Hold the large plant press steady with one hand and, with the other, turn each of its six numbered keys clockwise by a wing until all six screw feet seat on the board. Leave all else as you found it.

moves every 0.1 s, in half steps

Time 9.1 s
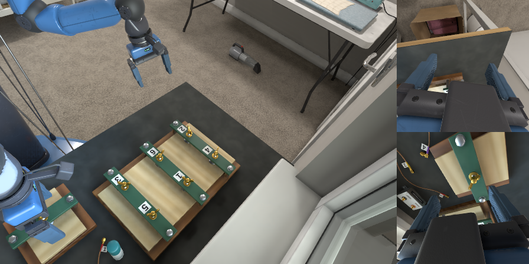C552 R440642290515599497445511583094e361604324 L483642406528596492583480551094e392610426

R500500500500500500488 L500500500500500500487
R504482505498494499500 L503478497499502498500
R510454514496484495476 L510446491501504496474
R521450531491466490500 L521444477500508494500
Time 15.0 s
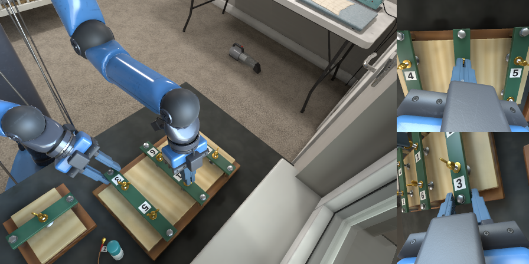C552 R464653322571570488442548434033e345609348 L513645317517597482414506450003e448597385

L503500501521614477500
L504500502521614477500
L504500502522614476500
L504500502521612474500
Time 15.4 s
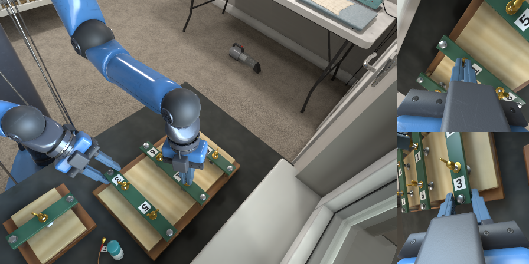C552 R464653322571570488442548435033e345609348 L513645317516597481409522535004e448597385

L506500501520614475500
L506500501521614477500
L507500500521614474500
L507500500520614475526
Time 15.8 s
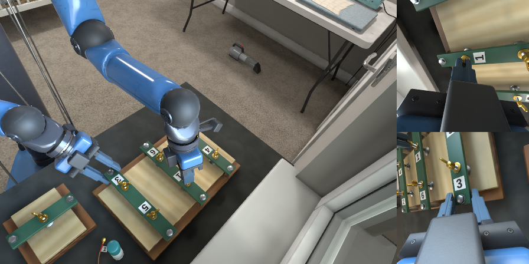C552 R464653322571570488442548435033e345609348 L512645318517597482473522594004e448597385

L507502500521614477500
L506504498517606479534
L505504497510566486500
hold
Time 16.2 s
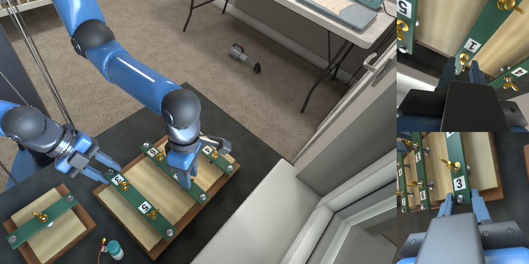C552 R464653322571570488442548435033e345609348 L513645318517597482544509590036e448596385

hold
L501500502498492501500
L501500502491452508500
L501500502483410518500
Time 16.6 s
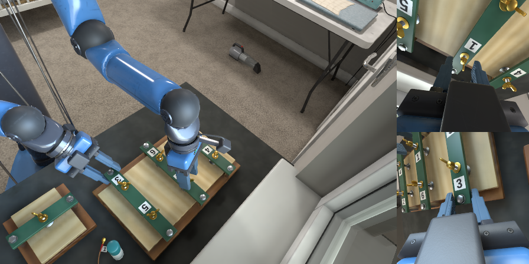C552 R464653322571570488442548435033e345609348 L513645318518597482538510592038e447597385

L500500500480390520500
L502500499480386520500
L500502500478386521500
L501500502478386521500
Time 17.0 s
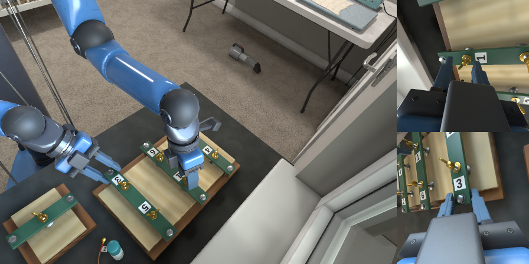C552 R464653322571570488442548435033e345609348 L513645318518597482448525581038e447597385

L501500502479386523500
L502500499479386523500
L502502499479386523500
L500500500478388521462
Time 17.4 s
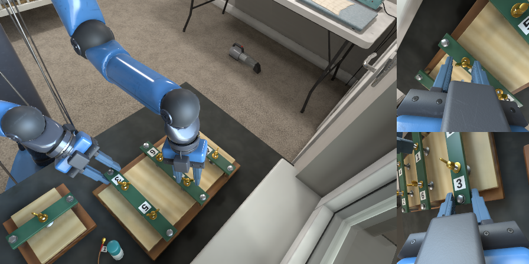C552 R464653322571570488442548435033e345609348 L513645318518597482402519508038e447597385

L501500502480388520500
L501500502481388522500
L502500499482400519500
L504500499485422514500
